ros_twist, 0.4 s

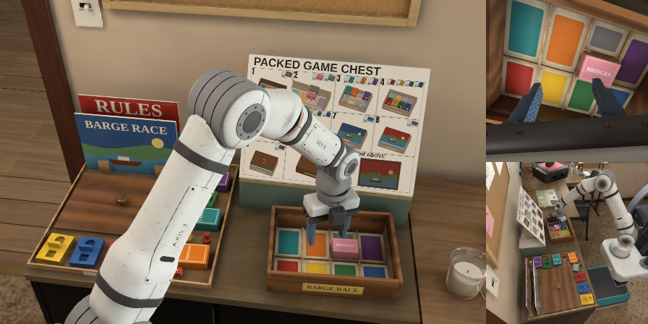R 471 -340 87, 0 0 -100, 41 -91 0, 66. Base. Camera -395 -282 1007, 76 12 -64, 15 -99 0

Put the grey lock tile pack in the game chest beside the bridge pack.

twist: {linear: {x: -0.050, y: 0.114, z: 0.006}, angular: {x: 0.00, y: 0.00, z: 0.70}}
gripper: {position: 0.066}
cmd_vel: {linear: {x: 0.000, y: 0.000}, angular: {z: 0.000}}
